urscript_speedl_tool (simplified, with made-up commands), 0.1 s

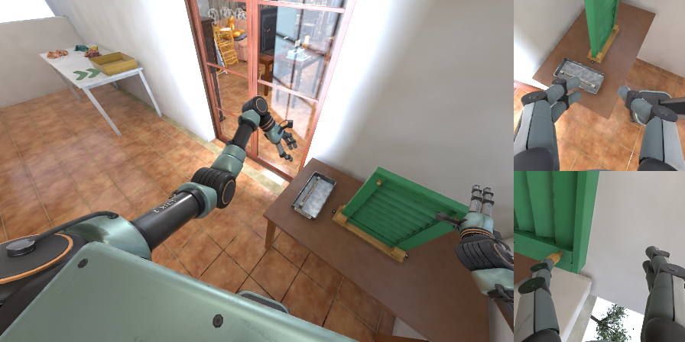R 706 514 273, 66 26 70, -2 -93 37, 126, tips 0 -77 144, 12 74 146, -12 73 147. L 145 494 523, 64 75 -14, -25 4 -97, 54, tips 0 36 145, 12 -35 146, -12 -35 146. Base. Head 17 50. Camera 981, 0 76 65, 100 0 0

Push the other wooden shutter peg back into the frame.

right: speedl(in_tool([0.000, 0.001, 0.006, 0.00, 0.00, 0.00]), a=5)
right: rq_move(15)
right: set_thumb([0.000, 0.012, 0.007])
right: set_index([0.000, 0.000, 0.000])
right: set_middle([0.000, 0.000, 0.000])
left: speedl(in_tool([0.000, -0.006, 0.005, 0.00, 0.00, 0.00]), a=5)
left: rq_move(145)
left: set_thumb([0.000, 0.000, 0.000])
left: set_index([0.000, 0.000, 0.000])
left: set_middle([0.000, 0.000, 0.000])
set_base([0.000, 0.000, 0.00])
set_head([0.00, 0.00])
